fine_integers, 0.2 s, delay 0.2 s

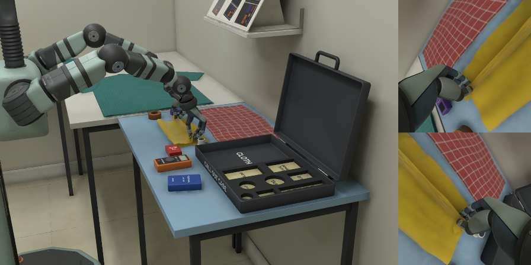R 625 -107 827, -31 0 -95, 95 -1 -31, 0, tips 13 35 102, 18 48 105, 3 47 103, -10 44 102. L 630 107 827, -31 0 -95, -95 0 31, 0, tips 14 -36 103, 18 -47 105, 4 -46 104, -11 -43 102. Base. Camera 144 -1671 1484, 29 88 -37, 95 -32 -2
62514,-10740,82717,-20573,-20410,3237,0,1333,3502,10197,1807,4829,10517,317,4692,10325,-1003,4398,10185,62980,10695,82655,20448,-20530,-3202,0,1357,-3564,10258,1818,-4698,10507,389,-4607,10387,-1051,-4266,10219,0,0,0

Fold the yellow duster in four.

62921,-10912,82846,-20688,-20502,3163,3475,1254,1278,10408,1792,6634,10526,313,6555,10508,-1103,6637,10252,63425,10824,82829,20532,-20596,-3126,3433,1263,-1349,10460,1805,-6626,10561,329,-6650,10543,-1063,-6700,10281,-4,-4,2
